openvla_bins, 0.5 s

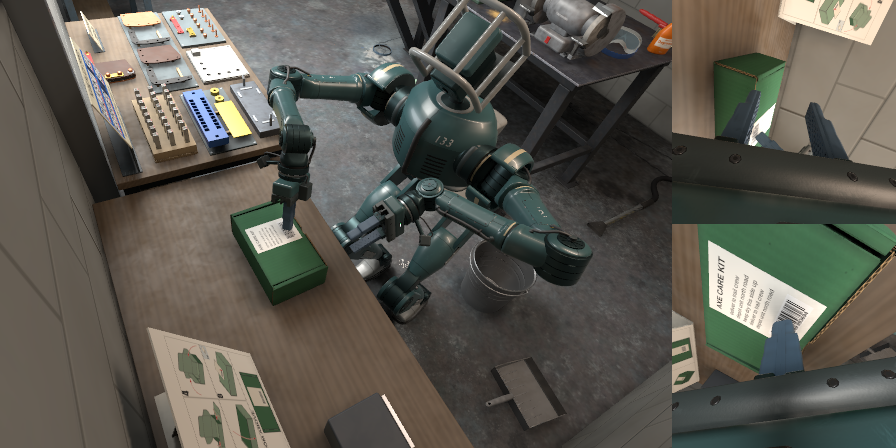R -115 0 996, -14 88 45, 31 -40 86, 0. L 42 39 934, -85 51 -16, -14 -49 -86, 50. Base. Camera 1647, 13 -63 -77

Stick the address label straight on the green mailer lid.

114 67 118 128 128 128 84 128 128 128 128 128 128 115 128 128 128
